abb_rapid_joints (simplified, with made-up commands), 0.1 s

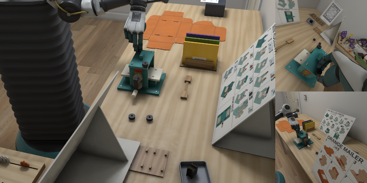R joints 34 -6 71 -44 -109 90, 508 -290 135, 0 0 -100, -18 -98 0, 15, tips 13 30 124, 24 61 125, 7 61 125, -10 43 56, -22 42 51. Torso joints 428. Base. Camera 523 -1340 720, -2 79 -61, 100 1 -1
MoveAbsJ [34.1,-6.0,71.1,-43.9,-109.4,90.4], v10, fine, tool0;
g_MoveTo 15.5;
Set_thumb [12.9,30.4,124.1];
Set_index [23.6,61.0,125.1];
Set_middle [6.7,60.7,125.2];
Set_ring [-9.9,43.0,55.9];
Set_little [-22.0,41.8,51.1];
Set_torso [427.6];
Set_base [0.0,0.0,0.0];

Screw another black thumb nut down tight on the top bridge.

MoveAbsJ [32.9,-6.0,74.1,-44.0,-107.5,84.7], v150, fine, tool0;
g_MoveTo 18.2;
Set_thumb [10.2,28.3,124.1];
Set_index [23.6,62.9,125.1];
Set_middle [7.8,64.8,126.2];
Set_ring [-10.0,41.8,56.1];
Set_little [-21.8,40.5,51.2];
Set_base [0.2,-0.1,0.0];
